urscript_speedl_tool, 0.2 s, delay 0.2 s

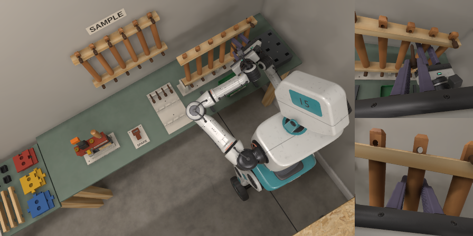R 154 1340 948, -64 -1 77, 77 0 64, 31. L 163 1258 774, -16 59 79, 79 -40 46, 16. Base. Camera 1631, -11 94 32, 99 12 0

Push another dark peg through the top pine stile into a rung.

speedl(in_tool([0.000, 0.000, 0.000, 0.00, 0.00, 0.00]), a=5) # right
rq_move(254) # right
speedl(in_tool([0.007, 0.112, 0.096, -0.07, -0.01, -0.05]), a=5) # left
rq_move(254) # left
set_base([0.000, 0.000, 0.00])
